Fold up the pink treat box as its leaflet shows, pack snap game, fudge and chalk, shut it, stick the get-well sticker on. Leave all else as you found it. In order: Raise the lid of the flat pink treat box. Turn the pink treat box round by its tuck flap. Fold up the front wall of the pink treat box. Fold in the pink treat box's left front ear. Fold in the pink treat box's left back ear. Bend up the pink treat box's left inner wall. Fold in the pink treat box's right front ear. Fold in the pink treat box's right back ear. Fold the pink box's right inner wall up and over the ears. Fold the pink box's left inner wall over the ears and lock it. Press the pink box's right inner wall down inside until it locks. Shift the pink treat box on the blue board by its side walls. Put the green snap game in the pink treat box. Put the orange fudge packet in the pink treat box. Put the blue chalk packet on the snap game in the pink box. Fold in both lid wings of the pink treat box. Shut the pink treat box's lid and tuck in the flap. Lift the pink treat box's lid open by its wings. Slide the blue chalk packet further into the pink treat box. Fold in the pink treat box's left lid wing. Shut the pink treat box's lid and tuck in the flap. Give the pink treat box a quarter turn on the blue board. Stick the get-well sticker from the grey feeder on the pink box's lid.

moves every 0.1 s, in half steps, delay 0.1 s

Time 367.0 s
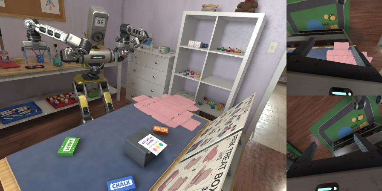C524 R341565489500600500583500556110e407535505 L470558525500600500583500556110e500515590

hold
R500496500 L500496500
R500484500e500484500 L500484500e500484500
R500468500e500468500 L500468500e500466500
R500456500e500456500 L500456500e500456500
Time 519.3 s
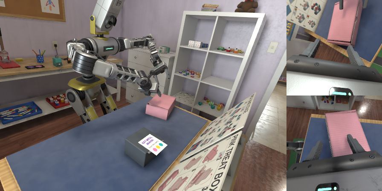C524 R528594474543561566589483457086e440546405 L544580509530563429430565529080e514525616

R524494449568488492521
R518514460557490492500
R511530477539494495500
R506522492519496497500
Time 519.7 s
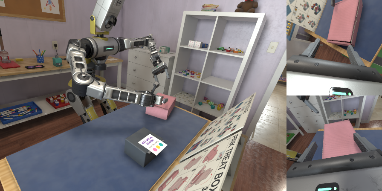C524 R532595464540525588591498460108e441566412 L544581509530563429430565529080e514525616

hold
R501500501
hold
R501504501
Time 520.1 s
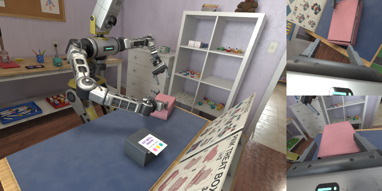C524 R533597463539520590592499461108e442567413 L544581509530563429430565529080e514525616

R500510500499502501500
R501516499
R504512499
R509506498
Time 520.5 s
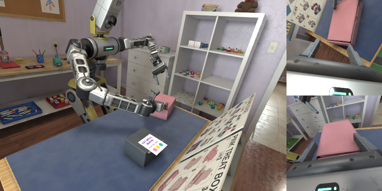C524 R533599463540521590592499460108e442568413 L544581509530563429430565529080e514525616

R507504496503500503500
R506506497503500506500
R504510499503500506500
R504510499502502509500
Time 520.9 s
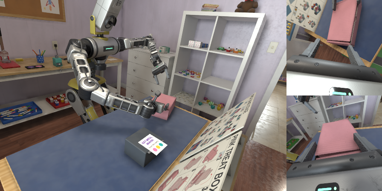C524 R534599463539520590592501460109e444568415 L544580509530563429430566529080e514525616

R506508497503502516500
R504504496506500522500
R503502497507500523500
R501502499507500523500
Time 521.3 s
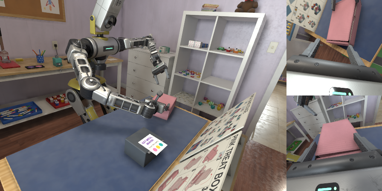C524 R535598462537519591591510461109e446567416 L544581509530563429430566529080e514525616

R501500499507500523500
R501498499507500523500
R501496499507500523500
R501498499506500522500
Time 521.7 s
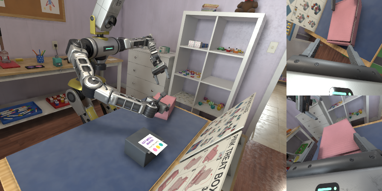C524 R536596462535519592589524461108e448565416 L544581509530563429430565529080e514525616

hold
R500504500
hold
hold
R494506503495498491500
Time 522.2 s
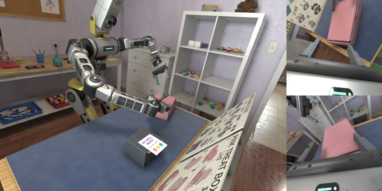C524 R536595462533519592587530462108e449565417 L544581509530563429430565529080e514525616

R490506504491498481500
R490506504489496475500
R494506503489498472500e489500494
R496514504489498472500
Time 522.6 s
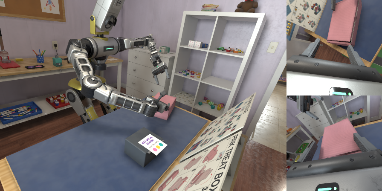C524 R535596462534520592591517462108e447566416 L544581509530563429430565529080e514525616

R496518501490500477500
R501514499492500485500
R503510497496500496500
R504514496500500503500
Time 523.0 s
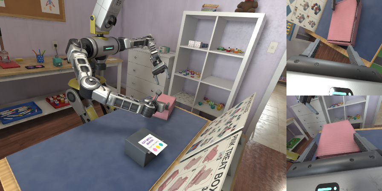C524 R534598463537520591593500462109e445567415 L543580509530563429430566529080e514524616

R504518496500502506500
R504518496500502506500
R504518496500502506489
R503518497
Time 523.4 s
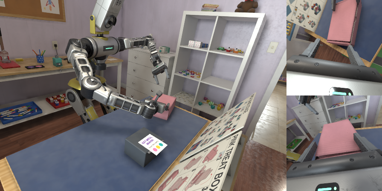C524 R534599463536519591593504463109e446567416 L543580509530563429430566529080e514525616

R500518497
hold
hold
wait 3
R501512499499502511500
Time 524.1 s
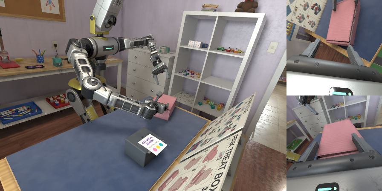C524 R535599463536518591593504463098e446568417 L543580509530563429430566529080e514525616

R503506497502500520500
R503502497504500523500
R503500497504500523500
R503498497504502523500
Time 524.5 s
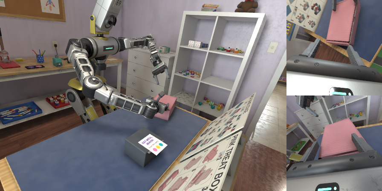C524 R535598462534519592592515463098e448566417 L543581509530563429430566529080e514525616

R504496496506502522500
R504496496507500523500
R504494496506500522500
hold
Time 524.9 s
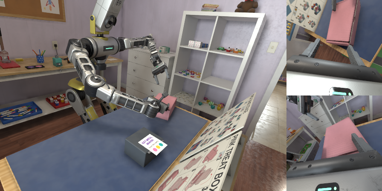C524 R536596462531519593589528465098e450565417 L544580509530563429430565529080e514525616

hold
R501502499501502504500
hold
R500504497
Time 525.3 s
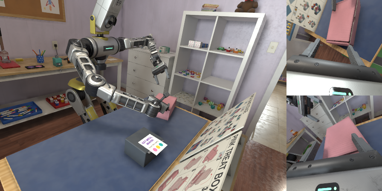C524 R536595462531519593588531465098e450564418 L544580509530563429430565529080e514525616

R500500497500502503500 L499502499500496503500
R499482496495514510500 L495510494493474517500e506534497
R496464496489528518496 L491518487487450533500
R490468495484544525500 L489520485484438542500
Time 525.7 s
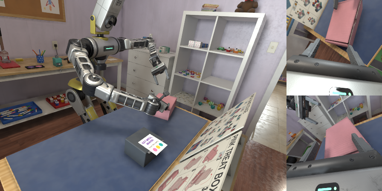C524 R536593462536523590584534458098e448563415 L543582508533564431422560518080e514527616

R486488496481554530488 L490516482482438540500
R486498496483554532500e454418458 L495516486487444536500
R490498498484548527500e486404475 L496514487488452532500
R493500498486542523500e503398489 L499514490488456529500
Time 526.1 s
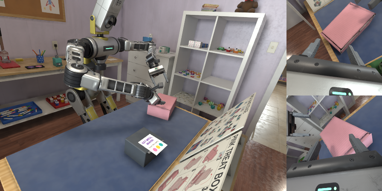C524 R533590461561546565550542424084e434544403 L541586505543568441410532471080e519536608

R493500498492528515500e507438499 L499510493492472518500
hold
Re490524498
Re490536498 L500500500500500500500
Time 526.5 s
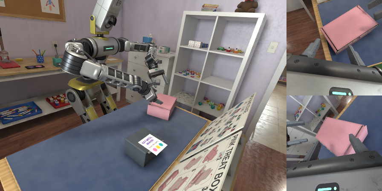C524 R532590461565552555537542417084e435536402 L541587504545570444412524459080e521537605

Re487536498
Re489536499
Re487540501
Re490544504
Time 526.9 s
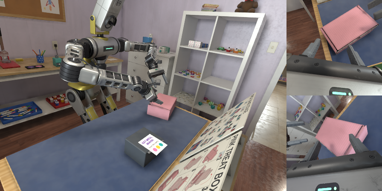C524 R532590461565552555537542417084e432546402 L541587504545570444412524459080e521537605

Re488544505
Re490544507
Re492546509
R501500501e491546511
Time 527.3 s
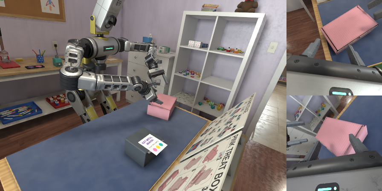C524 R532590460565552555537542417084e430553403 L541587504545570444412524459080e521537605

R501500501500500500491e494546514 L500498500500500500495
R497502500497510505500e494534511 L502502496498488507500
R493502498491528516500e500522508 L505508490493472519500
R492500500486540523491e511520512 L505512488489460526492
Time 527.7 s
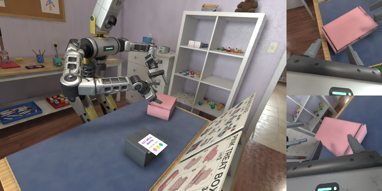C524 R532591460566556551531541414075e429562405 L541587503546571446414520454075e521537605

R492500497484550527500e527518519 L506516486488450532500
R489502494481558533491 L507516481485442537491
R488506492481562533500 L507518478484438542500
R489514494481558530493 L507520481484436542492e513514451
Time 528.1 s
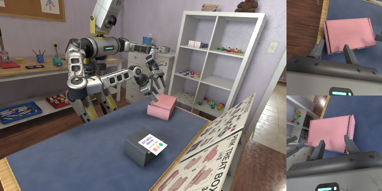C524 R529591460563576513482530406057e438565410 L543591499545579458441490420058e525542594

R492524497486540523500 L505522485488452532500
R497528500494518511500 L502524490494478514500
R500530503 L499528496
R501532504 L497530497
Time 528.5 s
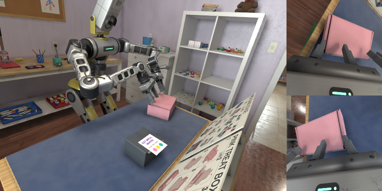C524 R528597460556583497463522410050e445567415 L543596497542583463462479410050e526544589

R501524504 L499522496
R504510507 L498510491
R504502510 L496502490
R504500510 L496500490
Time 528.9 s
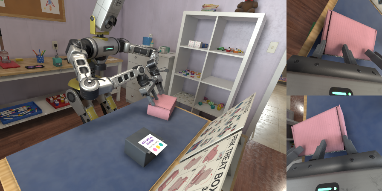C524 R529599461556583497463522410050e445568415 L543599496542583463462479410050e526546588

R504502510 L495500488
hold
L495500491499502501500
hold
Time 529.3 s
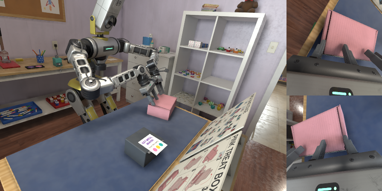C524 R529600461556583495462520410051e446568416 L543599495543583465463480409051e526546586

hold
R504498510504498504500 L496496490497502505500
R505490509507498510500 L496488490501502513500
R507484507511498515500 L499482490503502516500
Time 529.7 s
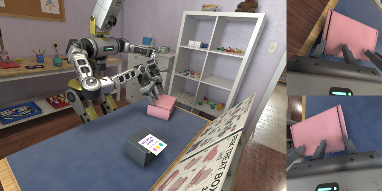C524 R529599461552585496461519410051e447567417 L543599495540585466464481409051e526545585

R505480509512498516500 L499478490503502519500
R507480507511498515500 L499480490503502519500
R507480507511498515500 L499480490503502519500
R505486509508498512500 L498484489502502514500
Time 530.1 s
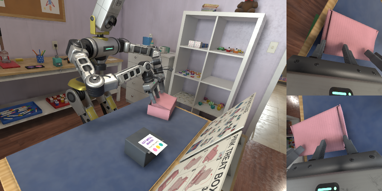C524 R530596460542591500459519411051e451564418 L544596495530591470466481408051e527543584

R504492510
L495494491
hold
hold
R502496509506498500500 L496496490497502503500
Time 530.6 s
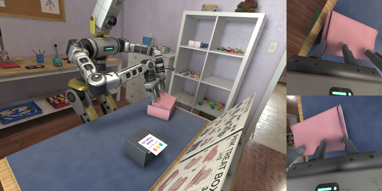C524 R530595460538592501458519411051e453563419 L544594495526592472467481408051e527542582

R507488507509498510500 L499486490502502514500
R511476506513498521500 L503476489506502524500
R514472504516500526500 L508470488508502530500
R514472504515500529500 L506470486508502530500
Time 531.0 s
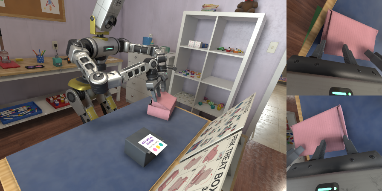C524 R531592460530595505457519412051e456560420 L545592494518595475468482407051e528540580

R515472502515498529500 L508472485508500530500
R517474504517498528500 L511472485508500530500
R518476502516500526500 L512474484508502530500
R521476503516500526500 L514476485508502530500
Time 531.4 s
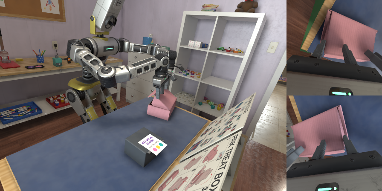C524 R534587459509599514452517414051e464554426 L548587493496599484473484405051e528538570

R523476501515498529500 L515476484508500530500
R521480503516498526500 L512480484507500529500
R512486505511500515500 L505486488503500519500
hold
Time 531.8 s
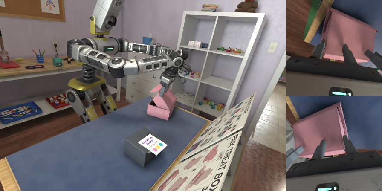C524 R538583457486596524449514415051e475543439 L552582492473596493476487404051e525535554

L496496490
hold
R505498509
hold
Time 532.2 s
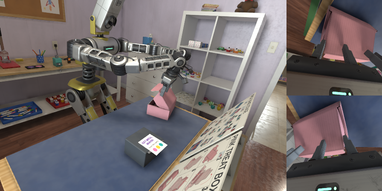C524 R538582457485596524449513415051e475543439 L552582491473596494476487404051e525535553

hold
R497498497 L500498503
R491496478 L506496522
R475488442e474492450 L515486556499500501500
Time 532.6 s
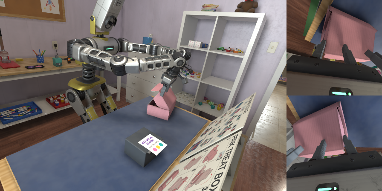C524 R537582456486596525449514415050e475543439 L552582492473596493476486404050e525535554

R461480414500498497500e457478425 L521476583499502501500
R459482418495486488500e445474418 L514474582497512497500
R466490444490468480500e442486429 L501482567495526494500
R475500474483450466503 L481494539491546490500
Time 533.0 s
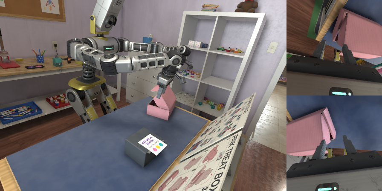C524 R530579441490597522456515411050e467540425 L555577508473596493470485406050e528534568

R483506496478438458506 L465504518489564485503
R487508506477432453500 L456508505487572482500
R487508509476430452505 L457508503487574482500
R487508509476430452500 L456510505487574482503
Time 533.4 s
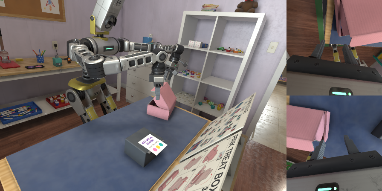C524 R526580440515599506505506400061e454541413 L548578512482598495429483432053e528535578

R487508509477430451504 L456510505485574484505e497500535
R488508508477432451500 L456510505485574484500
R488506508476432452504 L456508505487574482500
R488508508476430452500 L456508505487572482500
